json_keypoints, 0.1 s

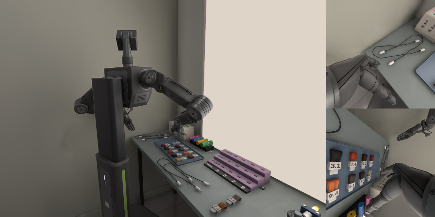R 336 -193 158, 71 -6 -70, -4 99 -13, 81, tips 13 -10 103, 18 89 104, 3 90 105, -11 90 102, -24 88 86. L 263 233 139, 9 -65 -75, -57 -65 50, 81, tips 13 10 103, 18 -89 104, 3 -90 105, -11 -90 102, -24 -88 86. Base. Camera -615 -842 574, 75 63 -19, 64 -77 -2
{"right": {"points": [250.2, -186.2, 241.6, 338.0, -243.0, 164.1, 333.6, -143.3, 151.5], "thumb": [12.6, -10.4, 103.3], "index": [17.7, 89.0, 104.3], "middle": [3.3, 89.7, 105.3], "ring": [-10.5, 90.0, 102.2], "little": [-23.7, 87.9, 85.7]}, "left": {"points": [252.8, 311.2, 229.8, 234.6, 200.2, 164.4, 291.7, 266.0, 114.1], "thumb": [12.6, 10.3, 103.3], "index": [17.7, -89.0, 104.3], "middle": [3.4, -89.5, 105.2], "ring": [-10.6, -90.1, 102.1], "little": [-23.7, -87.9, 85.7]}, "base": [0.0, 0.0, 0.000]}

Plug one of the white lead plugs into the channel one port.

{"right": {"points": [248.6, -186.9, 241.8, 336.6, -243.4, 164.4, 332.2, -143.7, 152.0], "thumb": [12.5, -10.3, 103.3], "index": [17.8, 89.0, 104.3], "ring": [-10.6, 89.9, 102.2], "little": [-23.7, 87.8, 85.8]}, "left": {"points": [251.5, 310.5, 230.5, 233.4, 199.7, 164.8, 290.5, 265.6, 114.8]}, "base": [23.0, 21.2, 0.060]}
